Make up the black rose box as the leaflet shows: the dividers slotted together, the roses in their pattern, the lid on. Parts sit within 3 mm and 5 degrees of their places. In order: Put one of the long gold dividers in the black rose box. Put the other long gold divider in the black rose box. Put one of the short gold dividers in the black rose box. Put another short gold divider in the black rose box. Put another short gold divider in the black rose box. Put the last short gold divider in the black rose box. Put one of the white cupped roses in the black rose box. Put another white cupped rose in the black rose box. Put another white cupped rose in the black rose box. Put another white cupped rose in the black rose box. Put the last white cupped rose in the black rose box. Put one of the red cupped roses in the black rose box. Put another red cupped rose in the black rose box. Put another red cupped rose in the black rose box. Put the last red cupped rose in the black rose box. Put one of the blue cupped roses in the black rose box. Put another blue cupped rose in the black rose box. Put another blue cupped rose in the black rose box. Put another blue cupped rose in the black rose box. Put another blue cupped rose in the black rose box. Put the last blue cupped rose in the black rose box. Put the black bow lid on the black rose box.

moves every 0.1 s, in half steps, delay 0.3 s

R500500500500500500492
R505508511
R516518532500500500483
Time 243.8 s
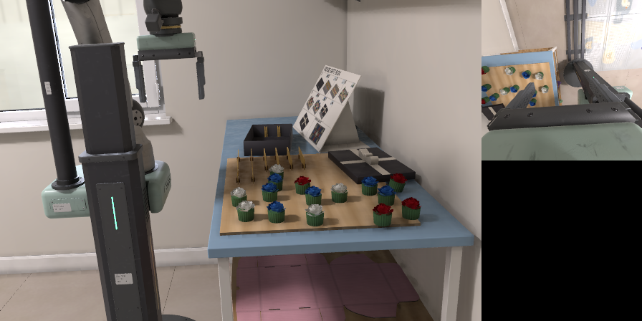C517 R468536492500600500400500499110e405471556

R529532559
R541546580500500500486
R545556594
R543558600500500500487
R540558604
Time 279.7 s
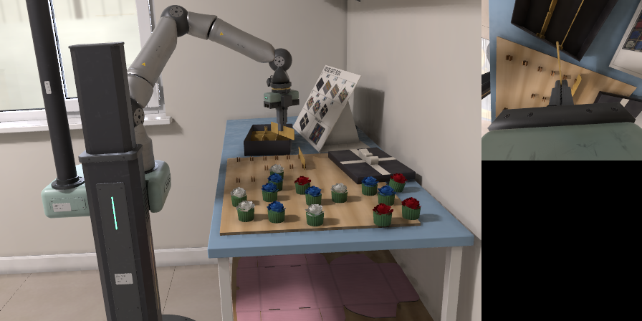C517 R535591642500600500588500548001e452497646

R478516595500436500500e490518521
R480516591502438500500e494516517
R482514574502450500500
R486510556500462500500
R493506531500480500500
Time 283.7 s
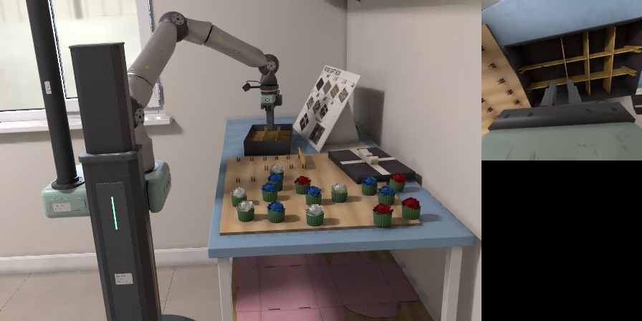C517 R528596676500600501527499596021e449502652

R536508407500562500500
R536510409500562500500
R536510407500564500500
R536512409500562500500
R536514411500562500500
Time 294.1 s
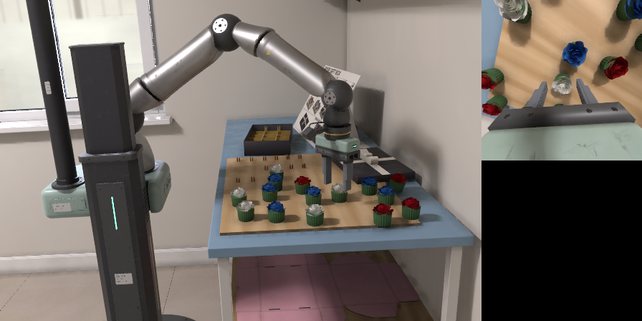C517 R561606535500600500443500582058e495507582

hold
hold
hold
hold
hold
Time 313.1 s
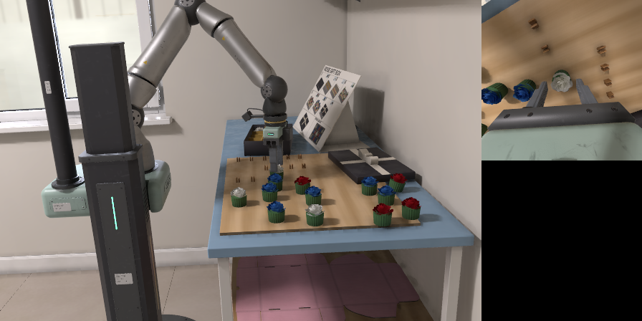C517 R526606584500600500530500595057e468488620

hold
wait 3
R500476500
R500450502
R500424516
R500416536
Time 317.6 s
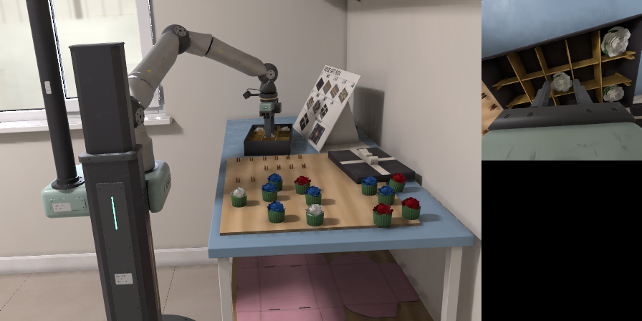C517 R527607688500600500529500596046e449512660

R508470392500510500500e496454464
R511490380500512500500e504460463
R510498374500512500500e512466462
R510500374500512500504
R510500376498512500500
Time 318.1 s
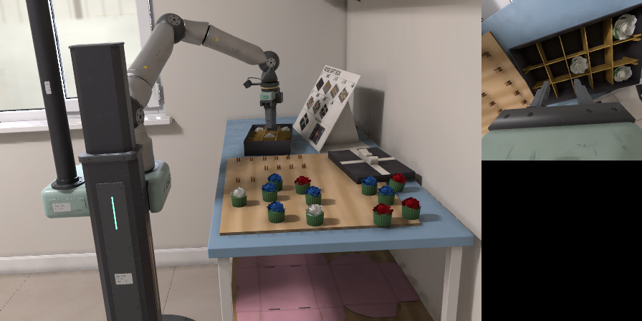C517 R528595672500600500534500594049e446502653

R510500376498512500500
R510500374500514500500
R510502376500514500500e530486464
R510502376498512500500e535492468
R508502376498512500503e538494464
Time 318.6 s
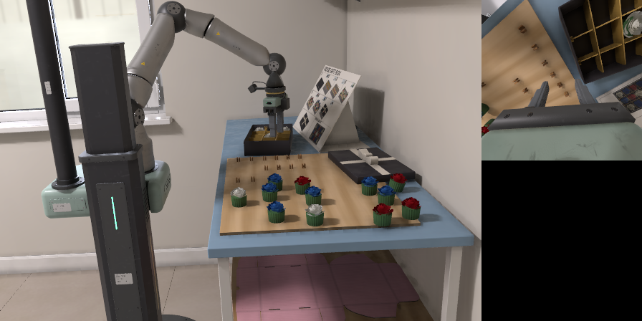C517 R531595638500600500545500589053e451493642

R508502374500512500500e542496459
R510502374500512500500
R512502376498512500500
R510504376498512500500
R510504376500514500500
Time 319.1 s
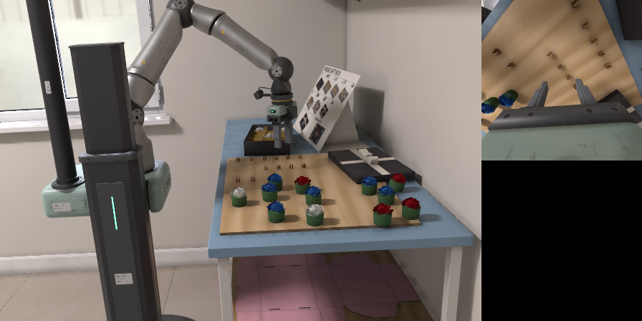C517 R533595604500600500555500583056e461490632

R510504374500514500503
R508504376500512500500e552520446
R509504378500512500500
R510506376498512500500
R510506374498512500500
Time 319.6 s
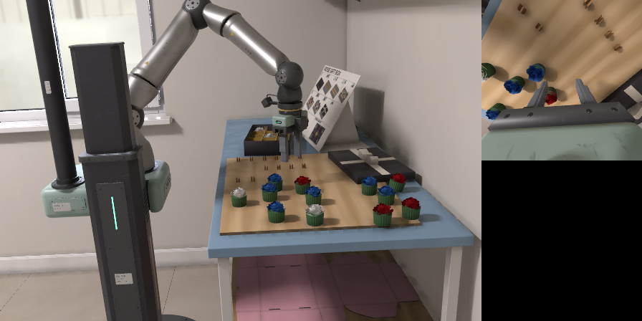C517 R536596569500600500565500576057e475492617

R510506376500512498500
R510506376500512498500e546538424
R510508376500512500500
R509508384500512500500
R506506405500510500500
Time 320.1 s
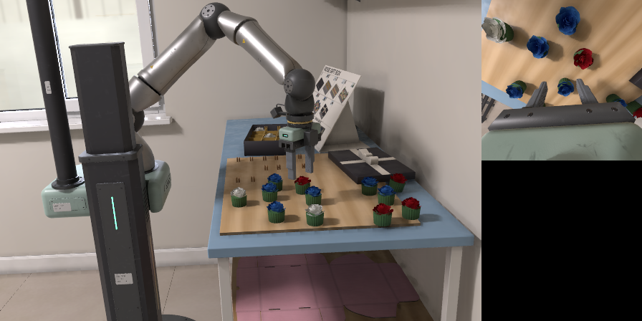C517 R539597535500600500574500568059e488499598

R504504431498508500500
R504502461498504498500
R502500486
hold
hold
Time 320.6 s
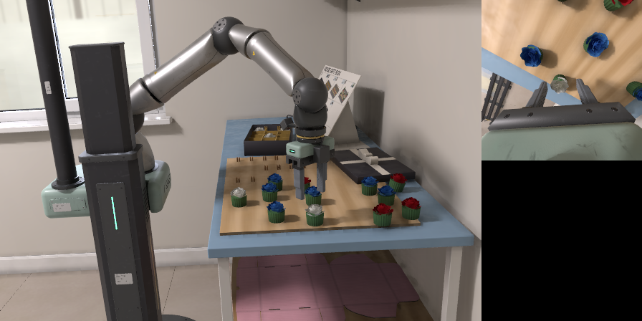C517 R541599507499600500580500560059e497509579

hold
R500514500
R500528500
R500534500
R500530500
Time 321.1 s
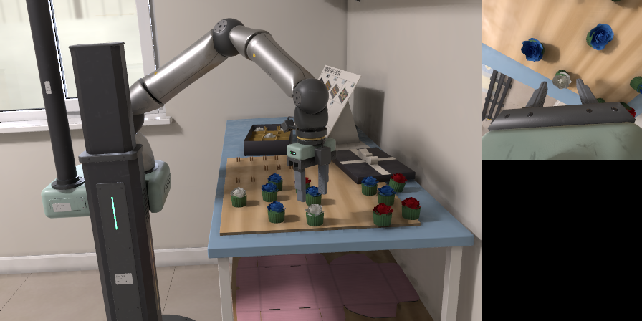C517 R541599505500600500580500560059e497510578

R500518498
hold
hold
R500498500500500500482
hold
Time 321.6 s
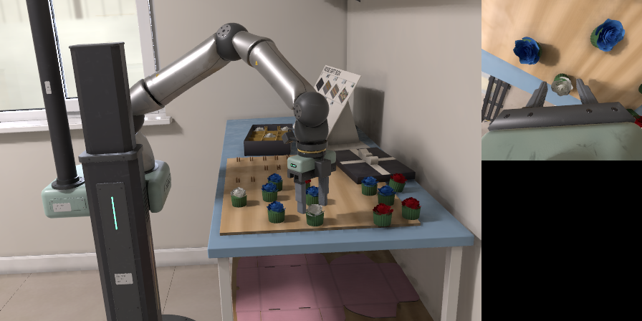C517 R541606505500600500580500560059e499513577

R500500500
hold
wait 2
R500474500
R500444504e489480511
R499420524
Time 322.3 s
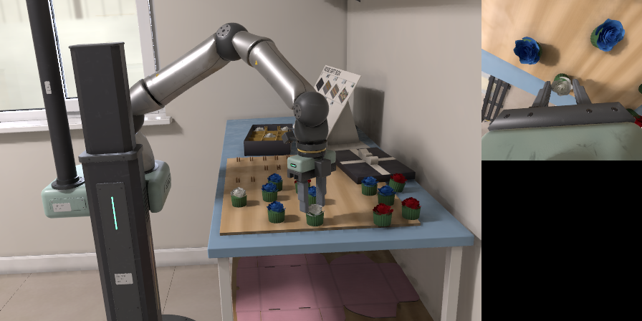C517 R541606505500600500580500560043e499513577

R498416551
R496440587
R495476615
R496496629e464470591
R494498629e462474589
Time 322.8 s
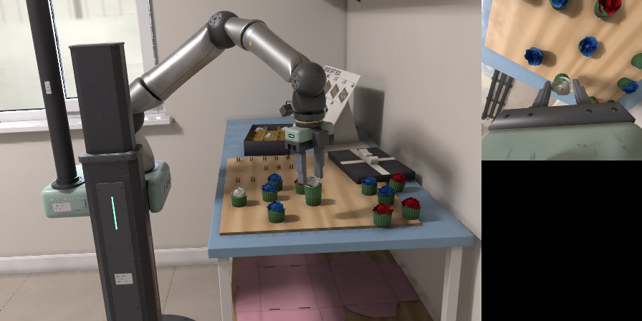C517 R541589512501600500580500560043e494505583

R494500631e457476583
R494500631e454478578
R494502629e452484572
R494500629e451488568
R494502629e451492566
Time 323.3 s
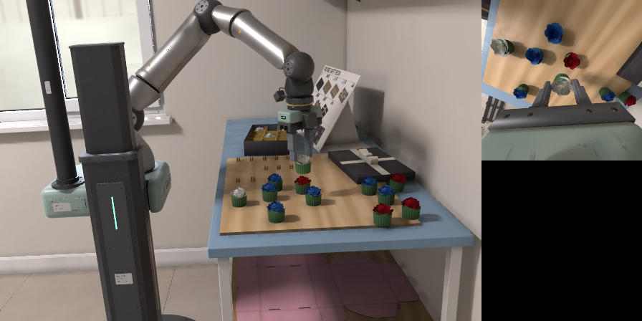C517 R540588548500600500580500560043e483495606

R494502631e452494562
R494504629e454498557
R494504629e456504555
R494504629e458508553
R494504631e459512549
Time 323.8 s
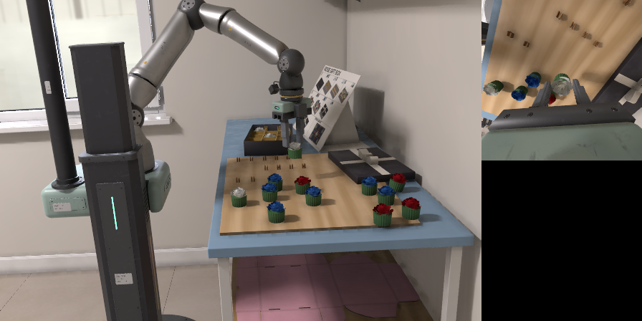C517 R538588584500600499580500560043e469492625

R494506631e463516548
R494506629e467518546
R496506629e471522543
R494508629e475526543
R494508627e476528541
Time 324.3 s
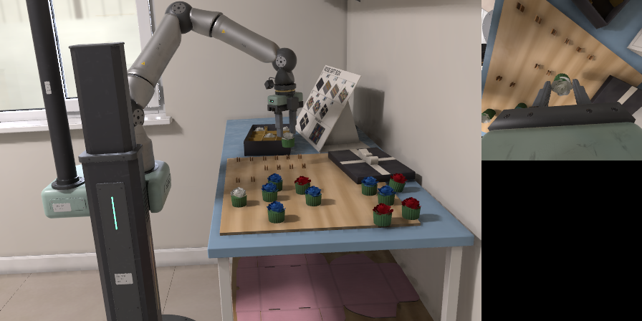C517 R537590620500600499580500560043e457495640

R495508621502498500500e482530538
R497508599
R496506575
R496502541
R500500514
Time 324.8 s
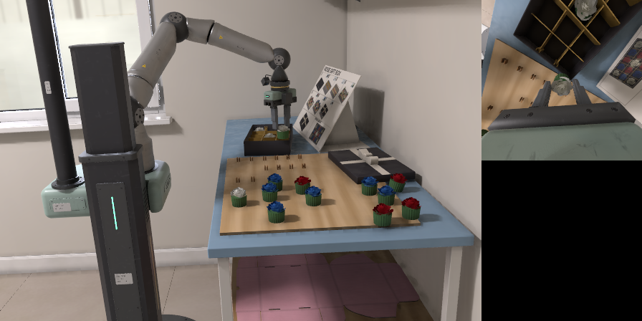C517 R535592654500600500580500560043e450502652

hold
hold
hold
R502518498
R504538500
R502552500
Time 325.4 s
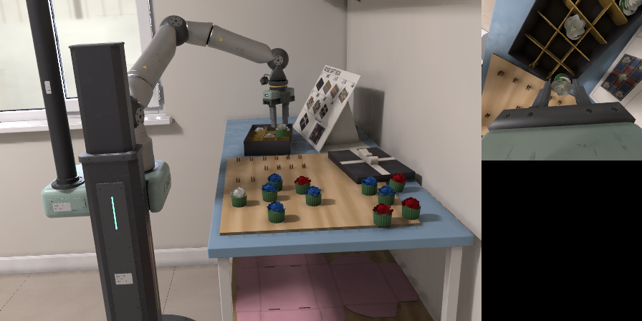C517 R535592662500600500580500560043e449505655

R500552500
R500536500
R500518500500500500503
hold
R500502500
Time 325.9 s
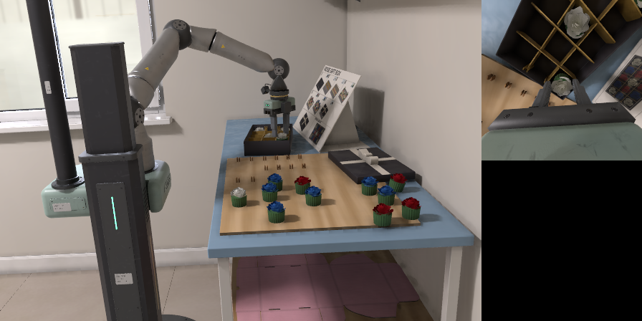C517 R535602662500600500580500560043e452509657

hold
hold
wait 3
R500474500
R497450492500498500503e485480492
R487444457500486500500
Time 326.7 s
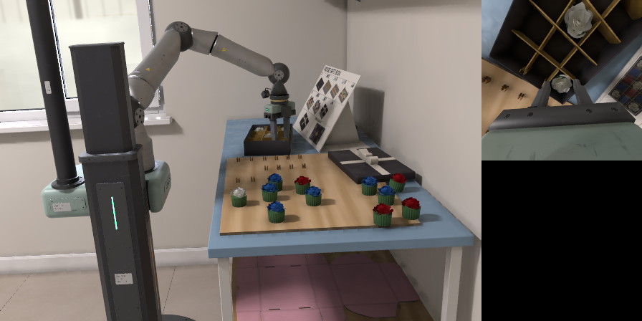C517 R535604662500600500580500560046e452510657

R477456422500474500500
R472472394500468500500
R467494385498464500504
R467504381498460500500
R466504379500460500500e502454443
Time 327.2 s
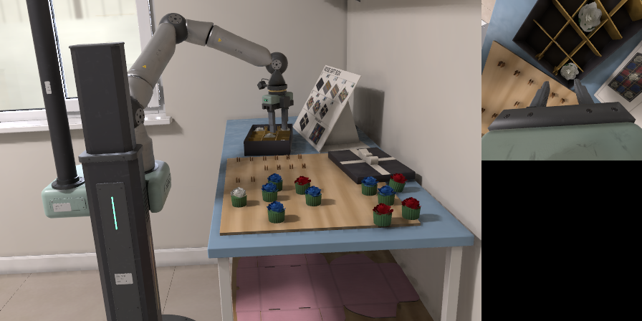C517 R533594653500600500573500568049e449501652

R466504379500462500500
R464506379498462500503
R464506379498462500500
R467506381498460502500
R467506381498460502500
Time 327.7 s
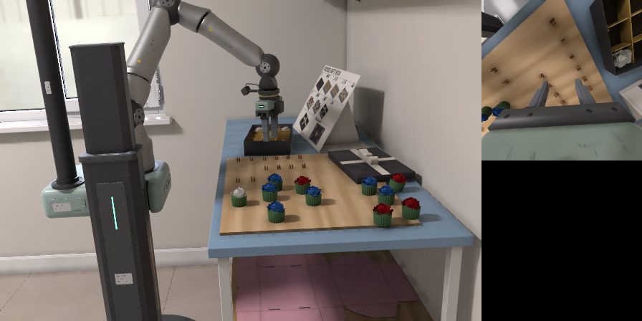C517 R523594620501600501544499590053e448487635

R467508381498462500500
R466508379500462500500
R467508381500462500500e519488438
R466508379498462500500e520492441
R467508381498460500503e521496439
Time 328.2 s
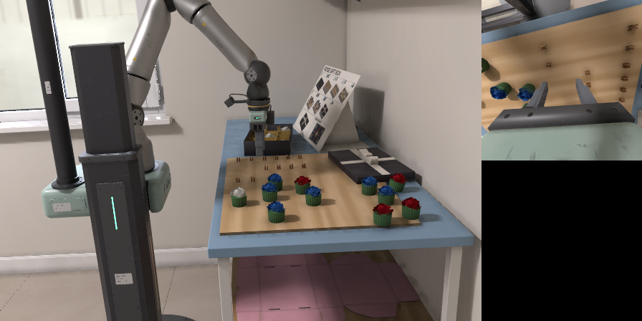C517 R514596587500600500508500600056e452478616

R467510383500462500500e523500439
R467510387500464500500
R474508408498470500500
R480504432498478500500
R490502463498486500500
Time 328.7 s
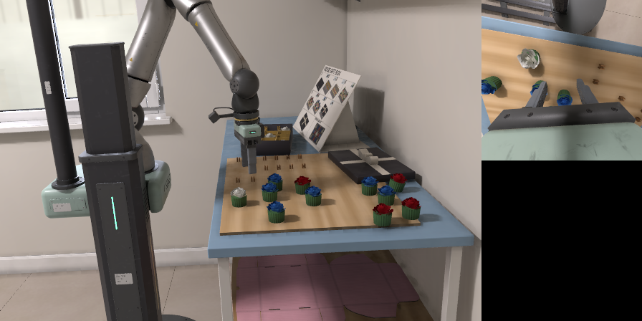C517 R505598554500600501472499596059e457476598

R498502486
hold
hold
hold
R500514500
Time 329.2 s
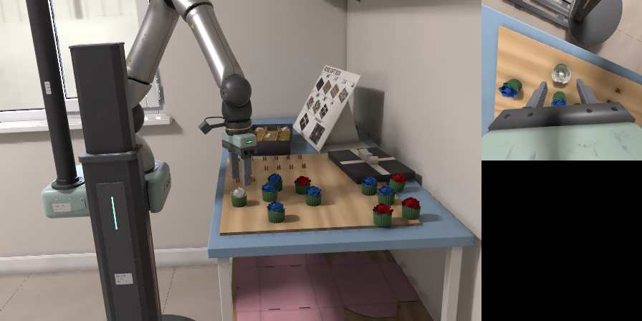C517 R500599538500600500455500589059e461477589

R500528500
R500532498
R500528498
R500518500
hold
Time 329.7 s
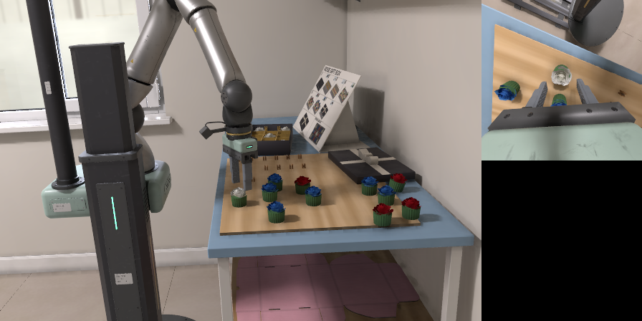C517 R500603538500600500455500589059e463478588

hold
R500498500500500500482
hold
hold
hold
